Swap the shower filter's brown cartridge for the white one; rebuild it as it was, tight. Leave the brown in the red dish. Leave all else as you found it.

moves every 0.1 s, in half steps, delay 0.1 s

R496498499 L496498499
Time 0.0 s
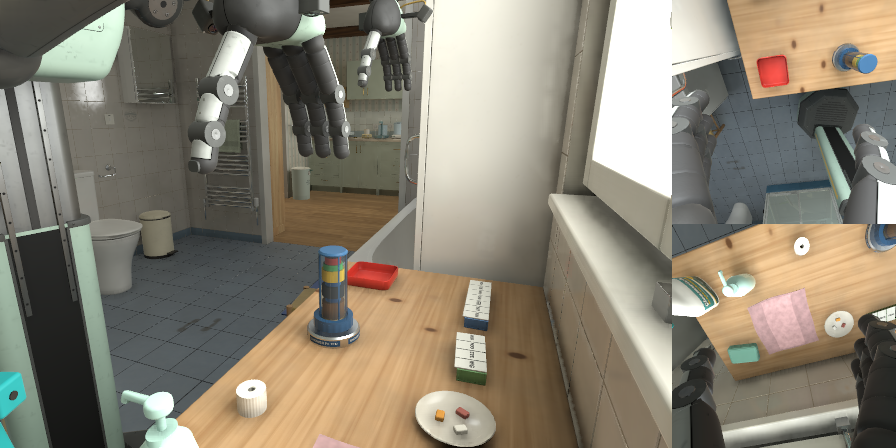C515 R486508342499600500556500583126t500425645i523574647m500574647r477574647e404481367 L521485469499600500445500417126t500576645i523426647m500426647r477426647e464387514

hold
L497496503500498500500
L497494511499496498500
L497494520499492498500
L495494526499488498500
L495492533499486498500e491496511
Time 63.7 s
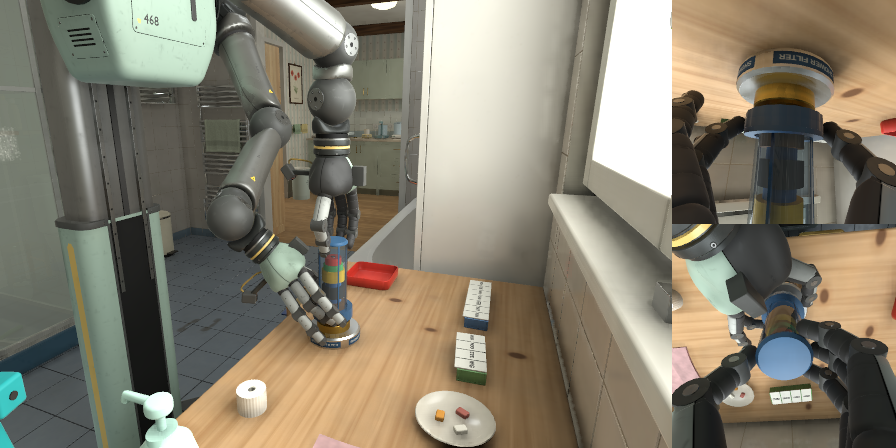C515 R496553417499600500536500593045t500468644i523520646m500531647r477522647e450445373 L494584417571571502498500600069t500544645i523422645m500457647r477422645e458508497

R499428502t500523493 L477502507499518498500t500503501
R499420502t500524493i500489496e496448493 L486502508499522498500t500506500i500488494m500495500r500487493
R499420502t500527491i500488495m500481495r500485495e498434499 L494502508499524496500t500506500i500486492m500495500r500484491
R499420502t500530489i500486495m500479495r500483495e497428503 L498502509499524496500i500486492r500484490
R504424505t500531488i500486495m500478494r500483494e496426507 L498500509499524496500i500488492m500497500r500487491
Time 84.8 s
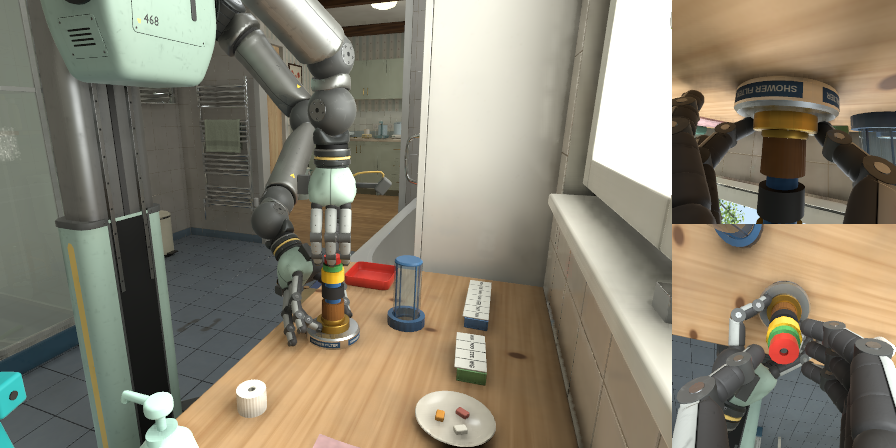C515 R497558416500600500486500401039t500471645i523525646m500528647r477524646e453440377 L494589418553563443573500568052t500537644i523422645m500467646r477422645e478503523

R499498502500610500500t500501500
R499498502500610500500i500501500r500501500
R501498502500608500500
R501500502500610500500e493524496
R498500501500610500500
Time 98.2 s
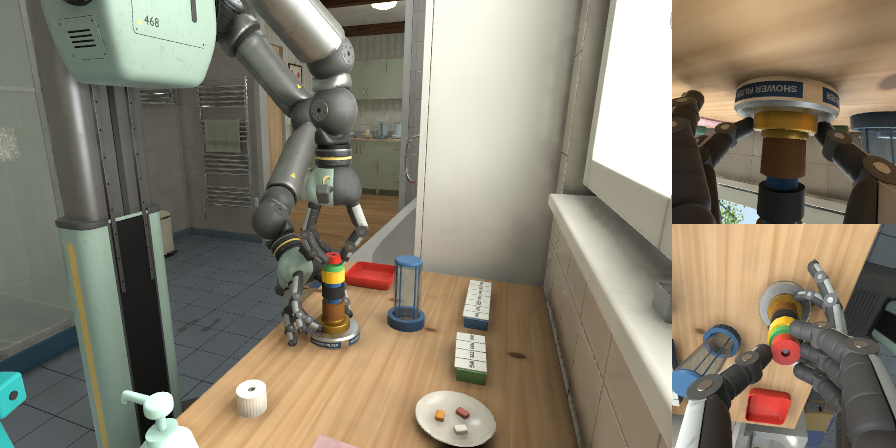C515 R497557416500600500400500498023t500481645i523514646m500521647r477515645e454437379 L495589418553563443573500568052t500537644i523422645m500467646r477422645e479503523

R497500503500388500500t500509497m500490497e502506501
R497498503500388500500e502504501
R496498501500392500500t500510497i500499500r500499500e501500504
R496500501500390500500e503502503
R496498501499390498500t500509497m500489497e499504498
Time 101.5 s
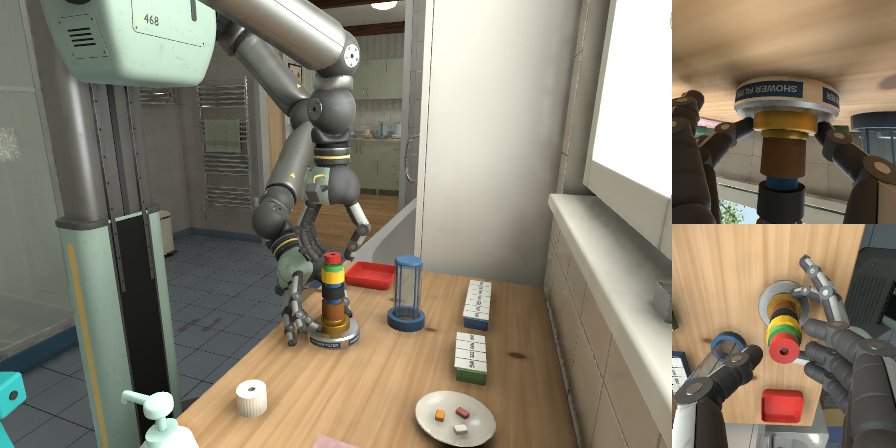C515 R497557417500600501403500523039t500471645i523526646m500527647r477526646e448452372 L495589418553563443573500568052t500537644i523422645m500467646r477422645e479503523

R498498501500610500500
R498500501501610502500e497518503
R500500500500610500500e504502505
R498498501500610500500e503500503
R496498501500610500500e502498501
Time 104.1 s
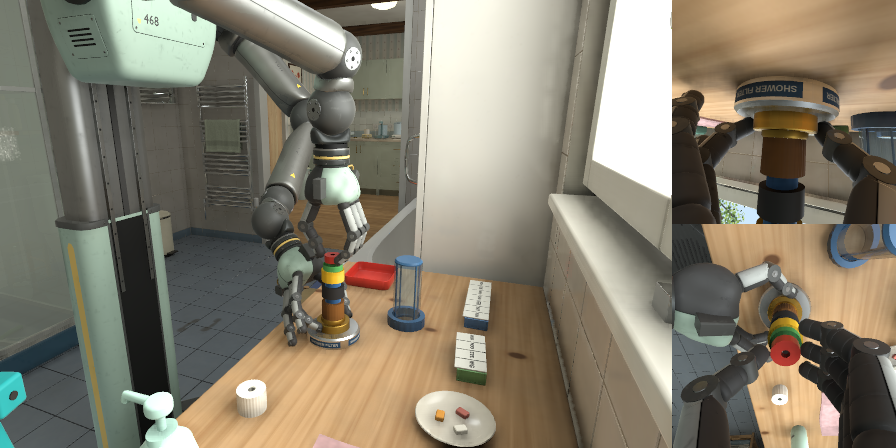C515 R496557417500600500593500463028t500477645i523522646m500523647r477521646e447458371 L494589418553563443573500568052t500537644i523422645m500467646r477422645e479503523

R498498501500482500500t500502500i500499500m500499500r500499500
R498498501500462500500t500510497i500497499m500495498r500496499
R498498501500436500500t500519492i500492497m500489496r500492497
R498498501499414498500t500523489i500489496m500486495r500489496
R500498500499400498500t500520490i500492497r500492497e512472507
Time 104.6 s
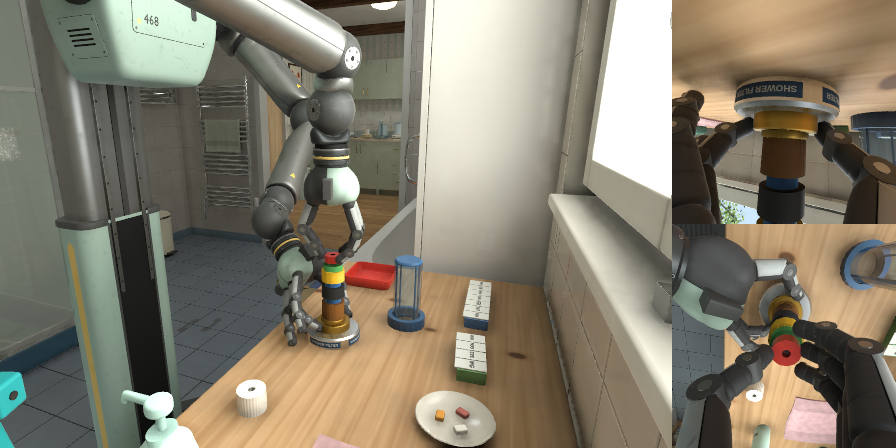C515 R496558417500600500600500499022t500482644i523515645m500522647r477514645e447456372 L495589418553563443573500568052t500537644i523422645m500467646r477422645e479503523

R502496499500392500500t500518492i500494499m500483495r500494499
R504496501500390500500t500515494i500498500r500498500
R505498503500392500500t500514495i500500501m500483495r500500501
R503496503500390500500t500512496i500502501m500485496r500502501e515470514
R503496503499390498500t500510496i500503501m500488497r500503501
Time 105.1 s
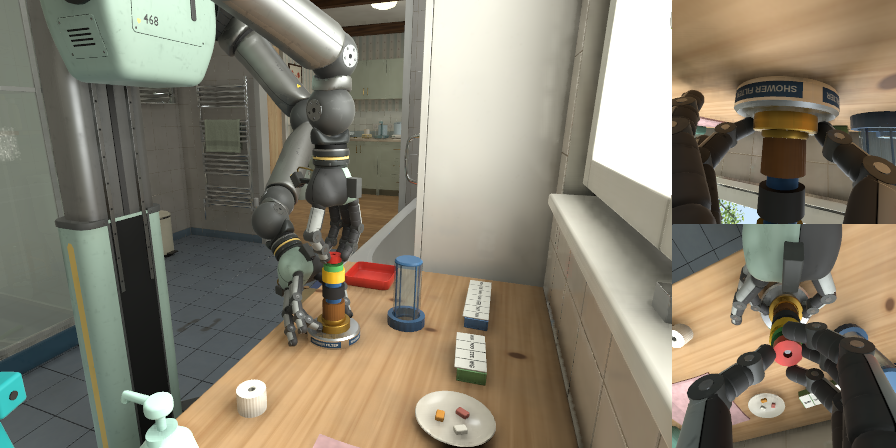C515 R496558416499600500554500584021t500483644i523508643m500522647r477508643e449449373 L495589418553563443573500568052t500537644i523422645m500467646r477422645e479503523

R501498504499390498500t500508497i500504501m500490497r500504501e515464516
R502498506500390500500t500506498i500504501m500491498r500504501
R502496506500390500500t500505498i500504501r500504501
R502496506500388500500m500490498
R499498504500390500500t500508497i500501500m500490497
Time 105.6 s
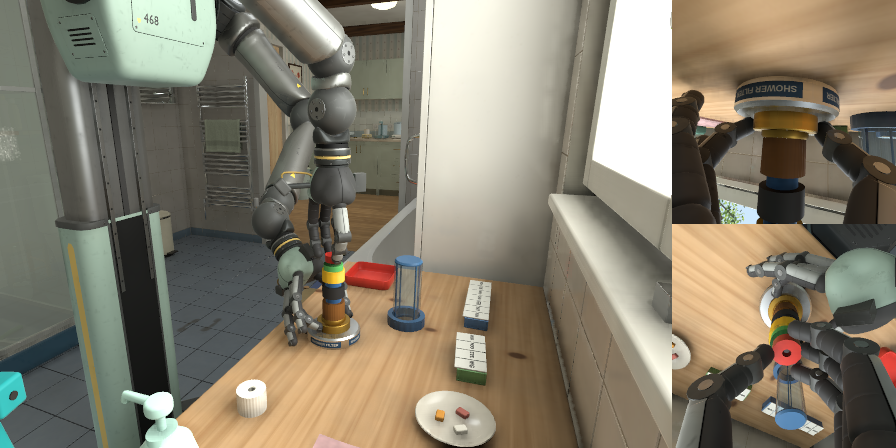C515 R497557416500600500456500590023t500482644i523513645m500522647r477513645e453440376 L495589418553563443573500568052t500537644i523422645m500467646r477422645e479502523

R499498504500390500500t500510497i500499500m500490497r500499500e510484514
R499498504500388500500t500511496m500489497e504500505 Le498502501
R499498504500390500500t500512496i500498500r500498500e504502505
R497498505500392500500m500488497e504500505
R497498505500390500500t500510497e501506502 Le498506501
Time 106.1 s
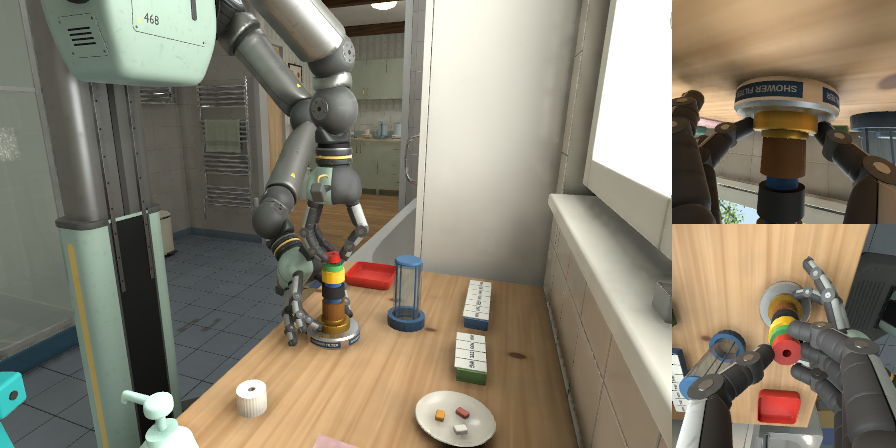C515 R497557416500600500400500508022t500482644i523512645m500522647r477512645e454437378 L495589418553563443573500568052t500537644i523422645m500467646r477422645e478502523

R495498504500388500500t500507497i500501500m500490497r500501500e502502499
R494498502500390500500t500505498m500491497e502498501
R494498502500390500500t500503499i500503501m500492498r500503501e502500501
R496498501500390500500t500503499e502504499
R496500501500392500500t500504499m500490497e502504501
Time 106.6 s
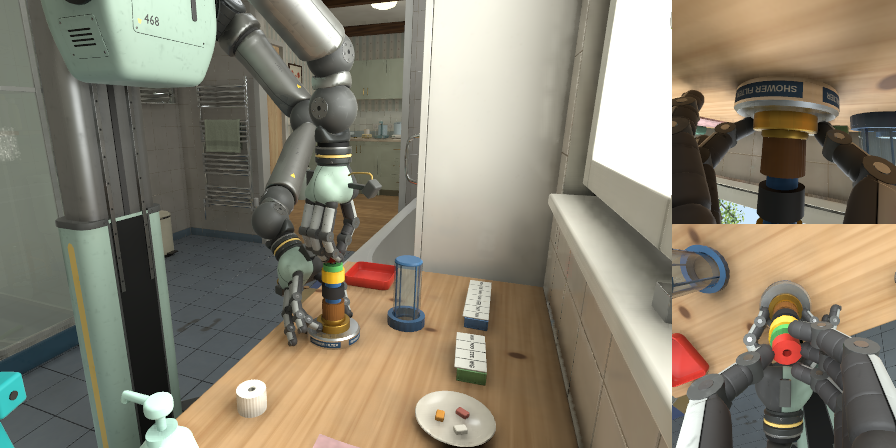C515 R497557417500600500442500418023t500482644i523513645m500522647r477513645e454436379 L495589418553563443573500568052t500537644i523422645m500467646r477422645e478503523

R496500501500390500500t500505498e502504501
R496498501500396500500r500499500e502500501
R496498501499406498500
R498498499499424498500
R498496501500448500500
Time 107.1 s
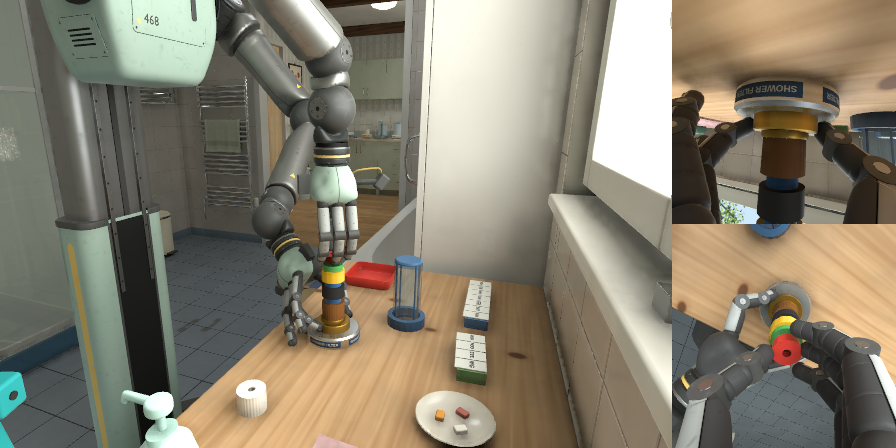C515 R497557417500600500525500403023t500482644i523515646m500522647r477514646e455435379 L495589418553563443573500568052t500537644i523422645m500467646r477422645e478503523

R498494501500472500500
R498490501t500507498i500499500m500490497
R498484501
R498480501
R498486501t500506498
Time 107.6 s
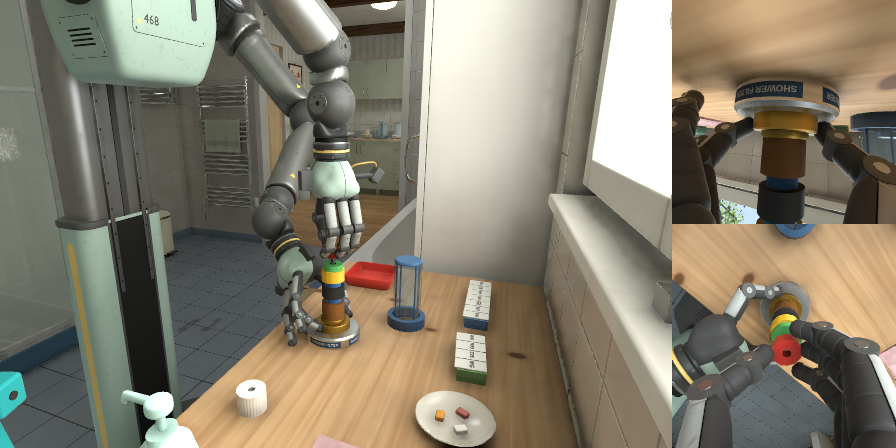C515 R497554417500600500549500413022t500482644i523514646m500522647r477513645e455432380 L495589418553563443573500568052t500537644i523422645m500467646r477422645e478503523

R498494501m500491498
Rt500505499i500501500
Rm500492498r500501500
R498496499t500504499
R494480487500506500500
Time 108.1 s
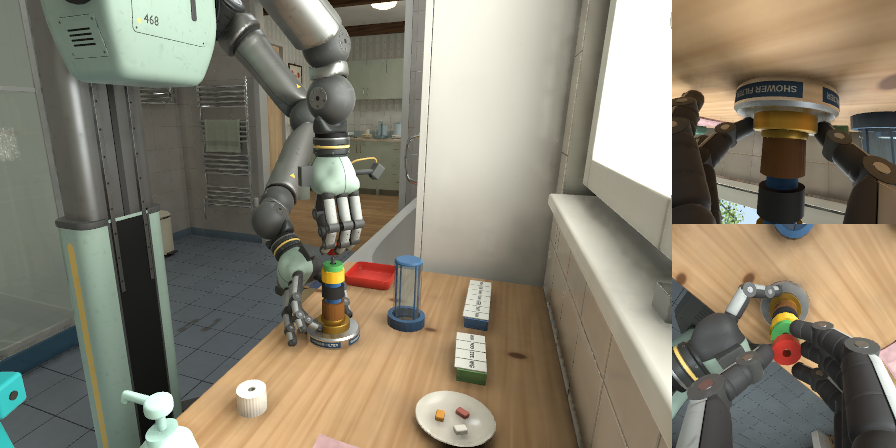C515 R497553417500600500549500413023t500482645i523514646m500522648r477514645e455431380 L495589418553563443573500568052t500537644i523422645m500467646r477422645e478503523

R491466471500514500500t500503499i500501500r500501500
R487474441500524500500
R477490417500534500500
R476498405500540500500m500491497e451512435
R475500401500542500500t500505499i500499500e445520433
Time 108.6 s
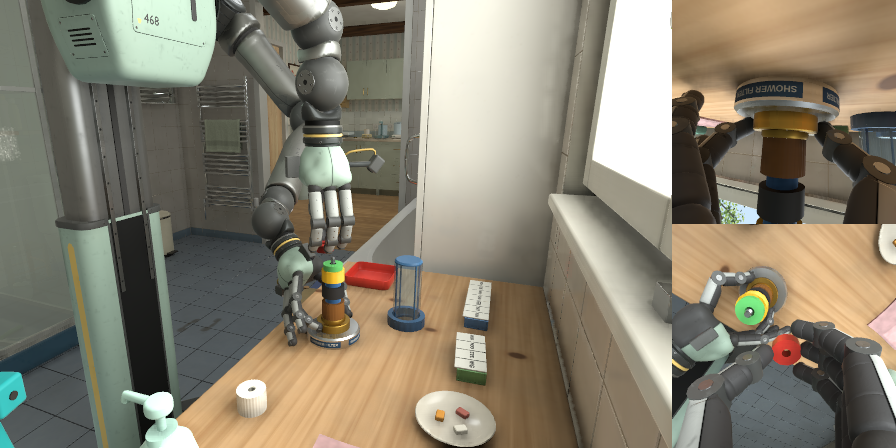C515 R493548402500600500529500404023t500481645i523515646m500522648r477515645e448427370 L495589418553563443573500568052t500537644i523422645m500467646r477422645e478503523

R475502401500542500500t500506498m500491497r500499500e444520439
R474504406500540500500m500491497
R476512407500540500500e449526455
R477524411500538500500m500492498e453538462
R477542417498536501500t500505499
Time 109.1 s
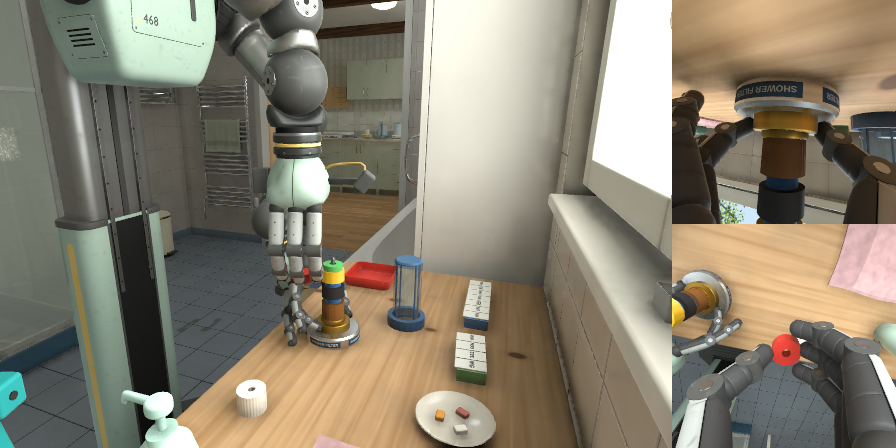C515 R486551376500600500490500400023t500481645i523514646m500521647r477514645e433433354 L494589418553563443573500568052t500537644i523422645m500467646r477422645e478503523

R481556424498532501500
R484572440500526500500r500501500
R489582457500520500500t500504499i500501500m500492498
R493590475499512498500t500503499m500493498
R493596485498506499500t500502499i500502500m500494498r500501500
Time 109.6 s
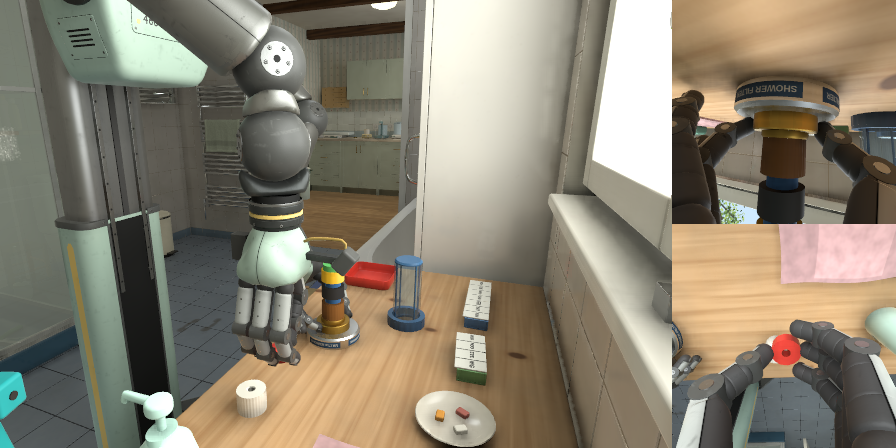C515 R482567359499600501467500406023t500481645i523514646m500522647r477514645e427445351 L494589418553563443573500568052t500537644i523422645m500467646r477422645e479503523

R496590495
R498582501t500503499m500493498
R499564502t500506498i500499500m500492498r500499500
R499542502t500509497i500497500m500491498r500498500
R501520502t500510497 Lm500545481
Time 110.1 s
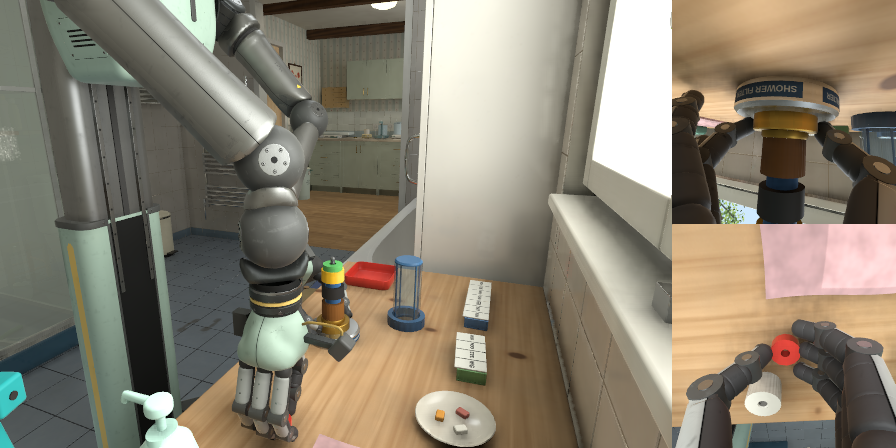C515 R482592357500600500464500407023t500480645i523516646m500521647r477515646e432461358 L494589418553563443573500568052t500537644i523422645m500467646r477422645e478503523

Rt500509497
Rt500506498
R499498502t500504499i500501500m500492498r500501500
R499498502502502499500t500502499m500494498
R499502502t500501500i500501500m500498500r500501500
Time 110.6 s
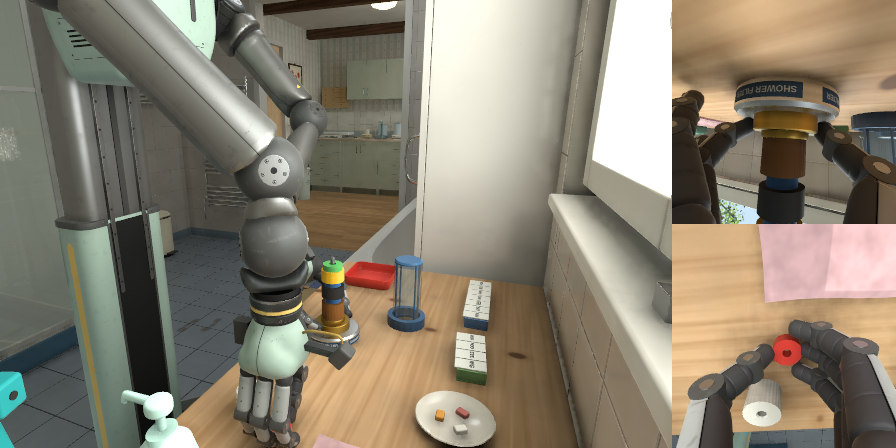C515 R482593357500600500464500407023t500482645i523514646m500522648r477514646e432464359 L494589418553563443573500568052t500537644i523422645m500467646r477422645e478503523

R499504502t500500499m500501500
Rt500500499
Rt500499500i500501500m500501500r500501500
Ri500502500m500502500r500502500
R499498502t500497500i500504500m500504500r500504500
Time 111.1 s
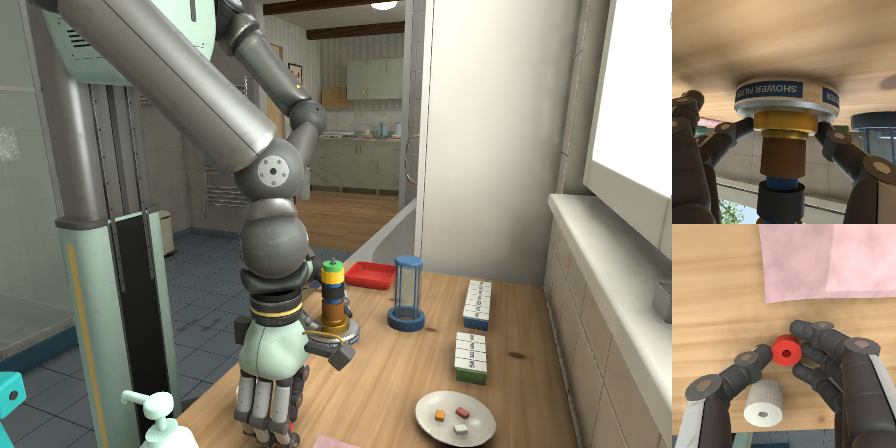C515 R482593357500600500464500407025t500480645i523515646m500523647r477515646e432464359 L494589418553563443573500568052t500537644i523422645m500467646r477422645e478503523

R499474502t500493500i500508500m500508500r500508500
R498442501t500489500i500512501m500510500r500512501
R499416502t500488500i500514501m500509500r500514501
R499400504t500488500i500514501m500509500r500514501
R500398515t500490500i500511500m500507499r500511500
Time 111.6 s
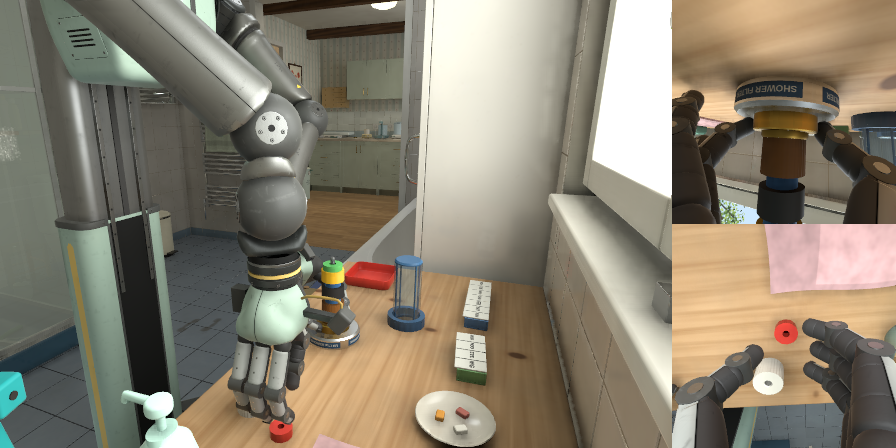C515 R482580357500600500464500407045t500470645i523527647m500533647r477527646e430456354 L494589418553563443573500568052t500537644i523422645m500467646r477422645e478503523

R506396527m500504499
R510406547i500504500m500501500r500504500
R515422562e517454507
R520438582m500499500
R522458594
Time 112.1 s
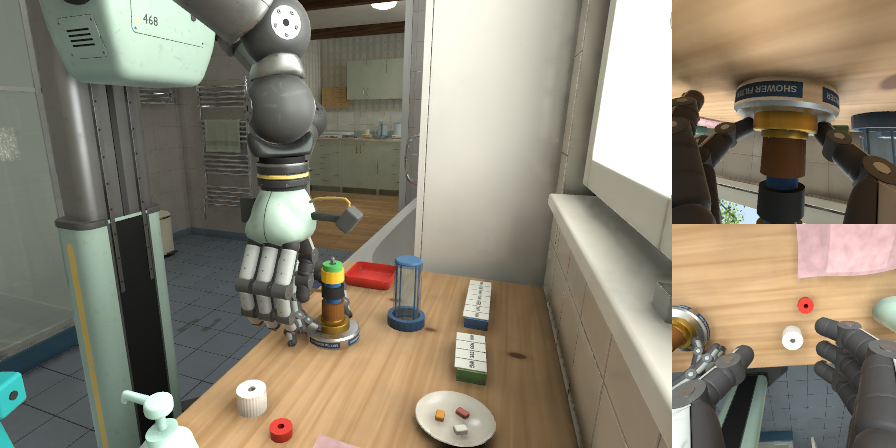C515 R484558366501600500464501407058t500462645i523536647m500538647r477536646e427440350 L494589418553563443573500568052t500537644i523422645m500467646r477422645e478503523

R524476601
R525488603
R522496602
R525498603
R523498604
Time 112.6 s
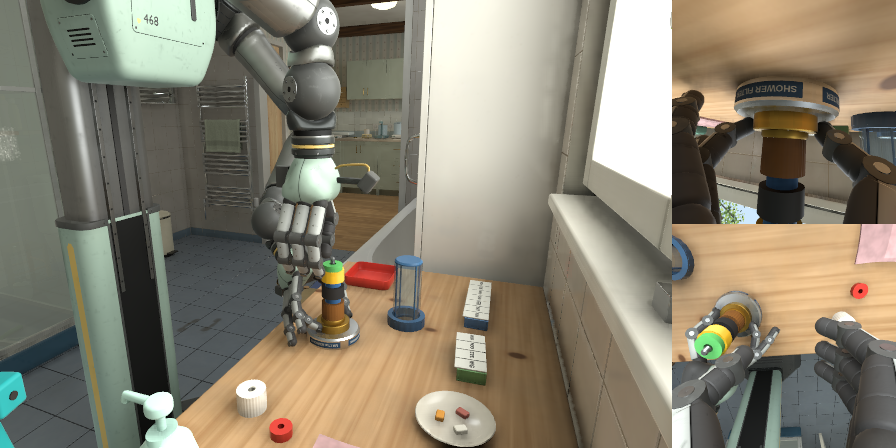C515 R491551395500600500464500407057t500462645i523536647m500537646r477537647e439438359 L494589418553563443573500568052t500537644i523422645m500467646r477422645e478503523

R523500599
R518502582
R511506559
R506504534
hold
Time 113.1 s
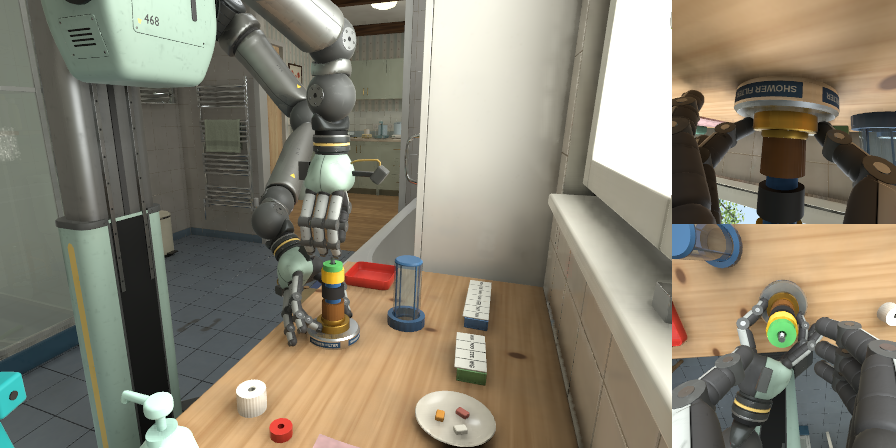C515 R497552417500600500464500407057t500462645i523536647m500537646r477537647e450442373 L494589418553563443573500568052t500537644i523422645m500467646r477422645e478503523

hold
hold
hold
hold
R500520500t500504500i500496500m500497500r500497500
R499540498t500507500i500493500m500493500r500493500
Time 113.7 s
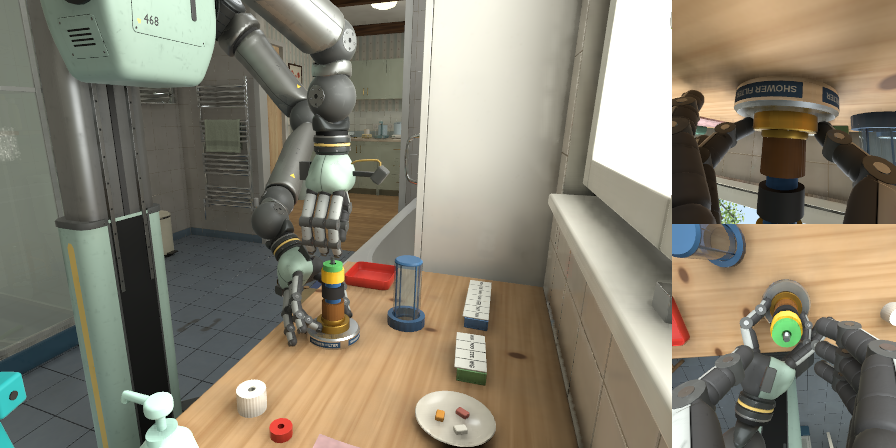C515 R497552417500600500464500407057t500462645i523536647m500537646r477537647e451442373 L494589418553563443573500568052t500537644i523422645m500467646r477422645e478503523

R498544499t500510500i500490500m500490500r500490500
R498534501t500512500i500488500m500488500r500488500
R498520501t500502500i500499500m500499500r500499500
Rt500505499i500497500m500498500r500498500
Rt500502500i500498500m500499500r500499500
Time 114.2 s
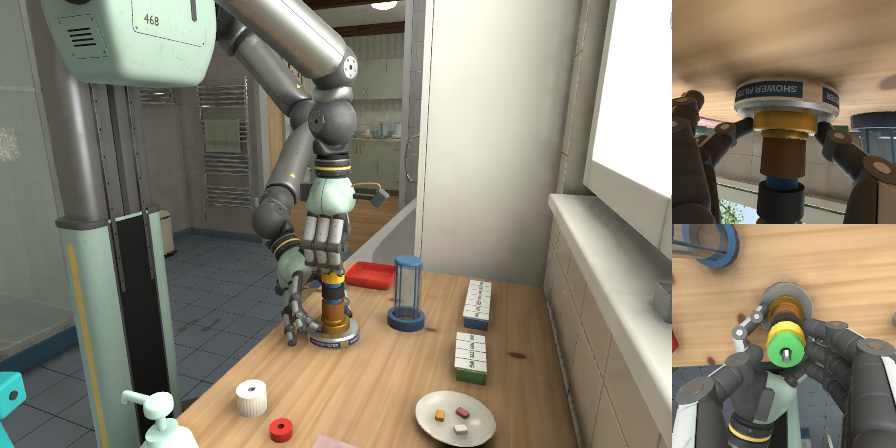C515 R497562417500600500464500407036t500472645i523525647m500526647r477526647e451448375 L494589418553563443573500568052t500537644i523422645m500467646r477422645e478503523

R498496501t500505500i500494500m500495500r500495500
Rt500505500m500495500r500495500
R498496501t500501500i500499500m500499500r500499500
Rt500505498i500498499m500498499r500498499
R498494501t500510497i500496499m500495499r500496499
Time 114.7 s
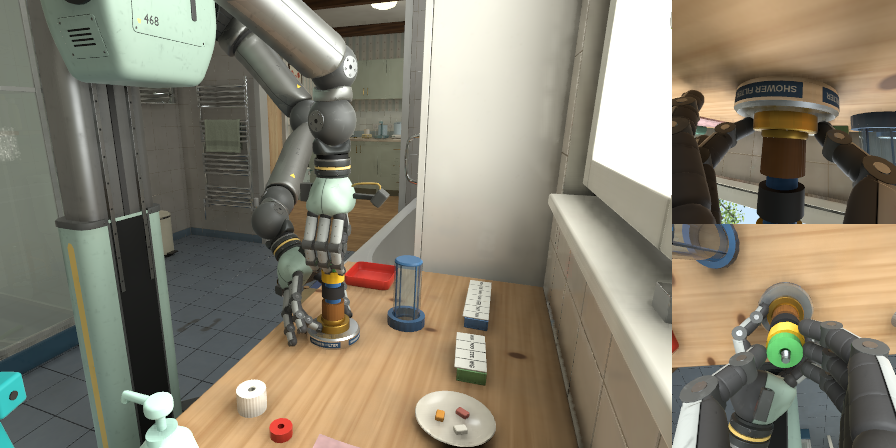C515 R497561417500600500464500407032t500475645i523522647m500525647r477523647e451448375 L494589418553563443573500568052t500537644i523422645m500467646r477422645e478503523

R498488501t500513496i500494498m500492498r500494498
R498478501
R498468501t500511497i500494499m500488497r500495499
R501462498t500509497i500496499e501472498
R519458488t500508498i500498500r500498500
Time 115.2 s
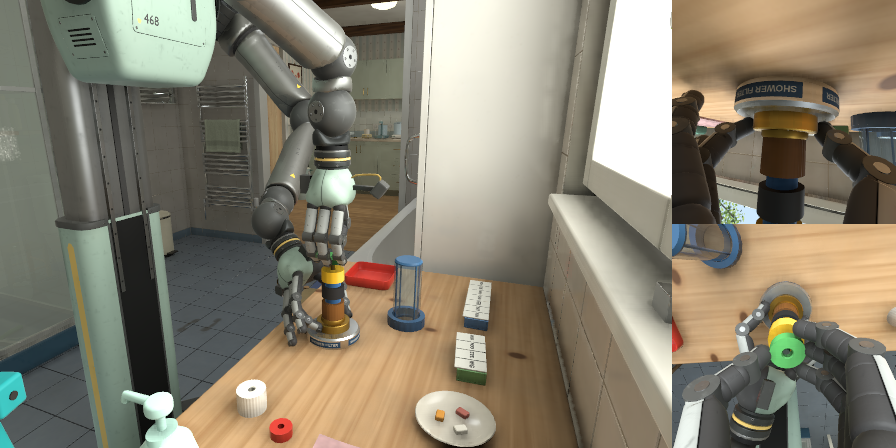C515 R497557417500600500464500407029t500480644i523516645m500526647r477518645e451445374 L494589418553563443573500568052t500537644i523422645m500467646r477422645e478503523

R541460475t500505499i500501501m500490498r500500501
R558486464t500503500i500502501m500492498r500502501
R568516457t500501500i500503501m500493499r500503501
R561546459t500501500i500503501r500503501
R552564466t500501500m500494499r500503501
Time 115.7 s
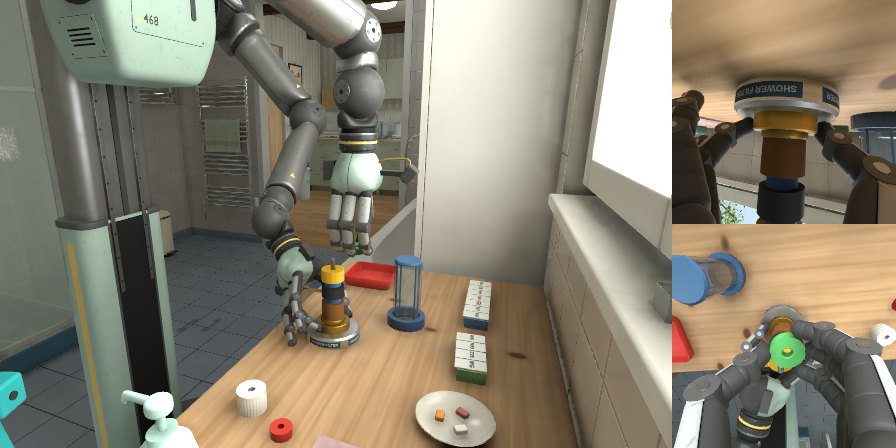C515 R509552409500600501464500407030t500479645i523516646m500526647r477517646e454442378 L494589418553563443573500568052t500537644i523422645m500467646r477422645e478503523

R537580476t500501500i500502501
R525586484t500501500i500502500m500495499r500502500
R512592490t500501500m500496499
R507592496
R502590499t500501499r500501500
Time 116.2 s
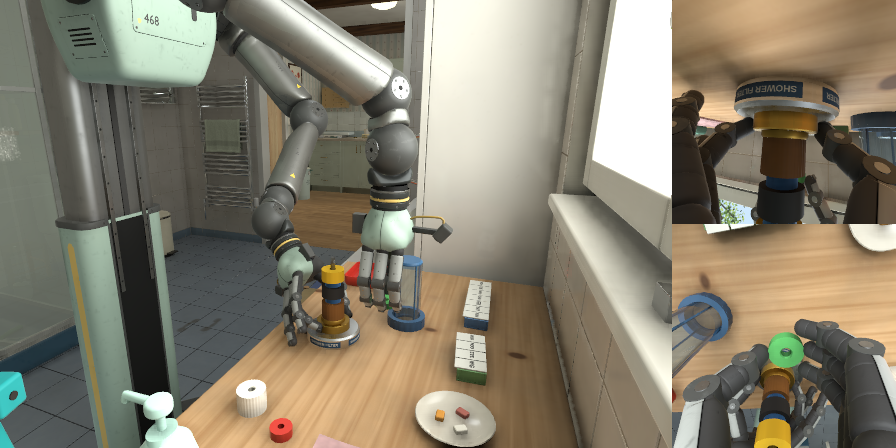C515 R519574402499600501464500407031t500477645i523519646m500525647r477520646e458459392 L495589418553563443573500568052t500537644i523422645m500467646r477422645e478503523

R498582501
R498560499
R498538501t500502499m500495499e483560570
R500514500t500505499i500498500m500494499r500498500e489530534
Rt500508498i500497499m500493498r500497499
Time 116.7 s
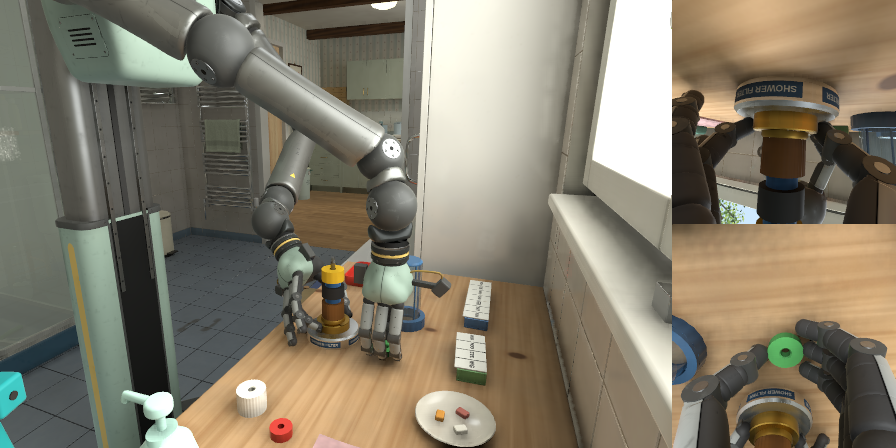C515 R519593402500600501464500407031t500476645i523519646m500525647r477521646e455479413 L495589418553563443573500568052t500537644i523422645m500467646r477422645e478503523

Rt500510497i500496499m500492498r500496499
R494502502500500500500t500508497i500498499m500493498
Rt500506498m500493499r500499500
Rt500503499i500501500m500494499r500501500
Rt500502500m500495500
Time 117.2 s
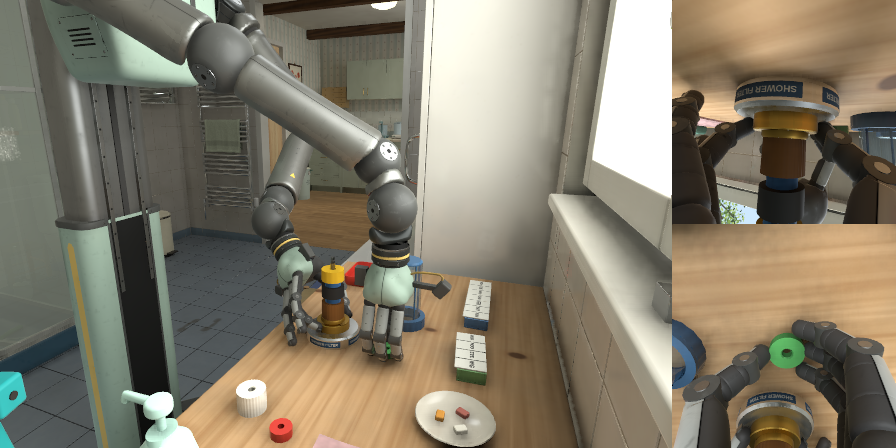C515 R520594403500600500464500407029t500479644i523516645m500525646r477518645e455480415 L494589418553563443573500568052t500537644i523422645m500467646r477422645e478503523

R493504498t500501500i500501500m500498500r500501500
R491506498t500500499m500501500e498502494
Rt500499500e498502492
Ri500501500m500501500r500501500
R491506498t500498500m500502501
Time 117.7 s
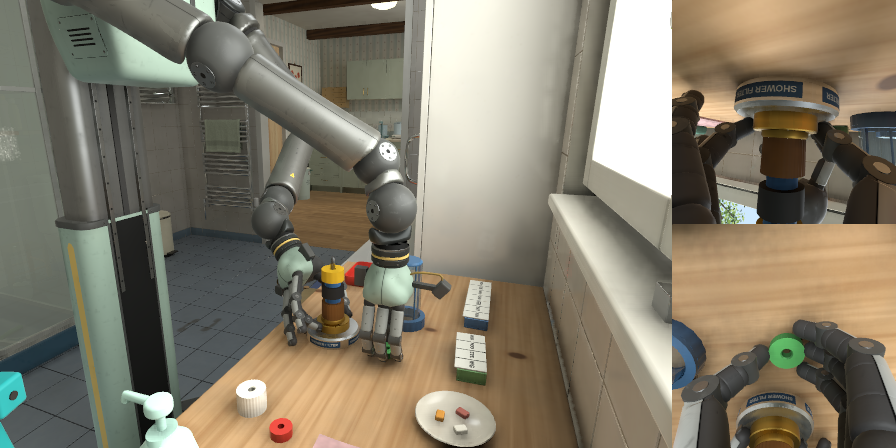C515 R520594403500600500464500407030t500478644i523517645m500526646r477519645e455480414 L494589418553563443573500568052t500537644i523422645m500467646r477422645e478503523

R491502497t500496500i500504500m500505501r500503500
R491482497t500491501i500510501m500509501r500509501
R491456497t500486501i500514501m500515501r500513501
R497422497t500486501i500515501m500514500r500515501
R496402501t500487500i500515500m500512500r500514500
